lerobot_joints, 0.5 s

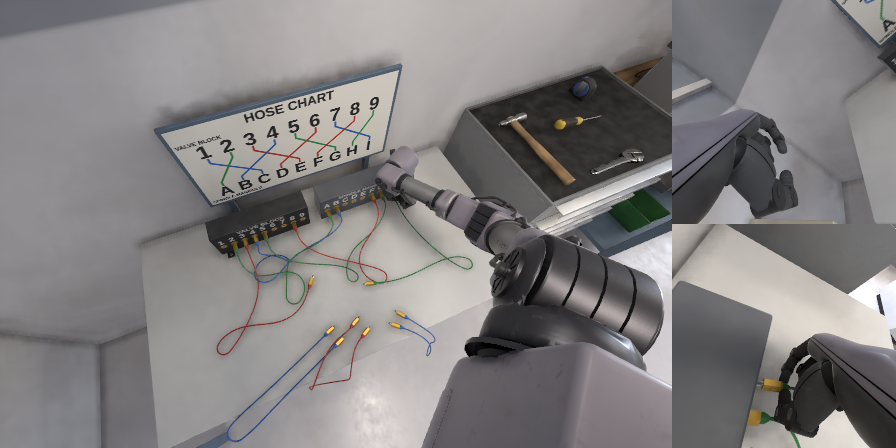R joints -4 43 69 38 -82 135, 304 -627 41, 33 24 -91, -78 -47 -41, 0, tips 14 36 108, 22 54 109, 5 45 63, -12 43 56, -28 41 51. L joints -25 15 140 0 -50 0, 406 311 296, 48 15 -86, -87 21 -45, 12, tips 16 -28 108, 23 -66 109, 5 -43 74, -11 -40 66, -27 -38 59. Torso joints 601. Base. Head -58 62. Camera 194 -55 896, 25 -40 -88, -85 -52 0
{"right_j1.pos": -3.7, "right_j2.pos": 43.1, "right_j3.pos": 69.5, "right_j4.pos": 37.9, "right_j5.pos": -81.9, "right_j6.pos": 134.9, "right_grip.pos": 0, "right_thumb_x.pos": 14.3, "right_thumb_y.pos": 35.6, "right_thumb_z.pos": 107.6, "right_index_x.pos": 21.5, "right_index_y.pos": 54.4, "right_index_z.pos": 109.3, "right_middle_x.pos": 5.0, "right_middle_y.pos": 45.4, "right_middle_z.pos": 62.6, "right_ring_x.pos": -11.7, "right_ring_y.pos": 42.6, "right_ring_z.pos": 55.6, "right_little_x.pos": -27.8, "right_little_y.pos": 40.6, "right_little_z.pos": 51.1, "left_j1.pos": -25.1, "left_j2.pos": 15.4, "left_j3.pos": 140.0, "left_j4.pos": 0.1, "left_j5.pos": -49.8, "left_j6.pos": 0.2, "left_grip.pos": 12, "left_thumb_x.pos": 15.8, "left_thumb_y.pos": -27.7, "left_thumb_z.pos": 107.9, "left_index_x.pos": 22.6, "left_index_y.pos": -65.8, "left_index_z.pos": 109.3, "left_middle_x.pos": 5.0, "left_middle_y.pos": -43.2, "left_middle_z.pos": 73.9, "left_ring_x.pos": -11.3, "left_ring_y.pos": -39.8, "left_ring_z.pos": 65.9, "left_little_x.pos": -27.1, "left_little_y.pos": -37.7, "left_little_z.pos": 59.2, "t1.pos": 601.5, "forward.pos": 0.0, "left.pos": 0.0, "turn_left.pos": 0.0, "pan.pos": -58.3, "tilt.pos": 62.1}

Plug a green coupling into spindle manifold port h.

{"right_j1.pos": 2.1, "right_j2.pos": 41.9, "right_j3.pos": 63.7, "right_j4.pos": 35.4, "right_j5.pos": -82.1, "right_j6.pos": 131.6, "right_grip.pos": 0, "right_thumb_x.pos": 18.4, "right_thumb_y.pos": 49.0, "right_thumb_z.pos": 101.4, "right_index_x.pos": 20.5, "right_index_y.pos": 41.4, "right_index_z.pos": 101.1, "right_middle_x.pos": 5.0, "right_middle_y.pos": 44.9, "right_middle_z.pos": 63.0, "right_ring_x.pos": -11.6, "right_ring_y.pos": 42.6, "right_ring_z.pos": 55.6, "right_little_x.pos": -27.6, "right_little_y.pos": 40.7, "right_little_z.pos": 51.1, "left_j1.pos": -24.7, "left_j2.pos": 14.9, "left_j3.pos": 139.9, "left_j4.pos": 0.3, "left_j5.pos": -50.0, "left_j6.pos": -0.3, "left_grip.pos": 12, "left_thumb_x.pos": 15.8, "left_thumb_y.pos": -27.5, "left_thumb_z.pos": 107.9, "left_index_x.pos": 23.2, "left_index_y.pos": -65.8, "left_index_z.pos": 109.3, "left_middle_x.pos": 5.0, "left_middle_y.pos": -43.2, "left_middle_z.pos": 73.7, "left_ring_x.pos": -11.4, "left_ring_y.pos": -39.7, "left_ring_z.pos": 65.8, "left_little_x.pos": -27.4, "left_little_y.pos": -37.9, "left_little_z.pos": 59.0, "t1.pos": 601.5, "forward.pos": 0.0, "left.pos": 0.1, "turn_left.pos": 0.0, "pan.pos": -58.3, "tilt.pos": 62.1}
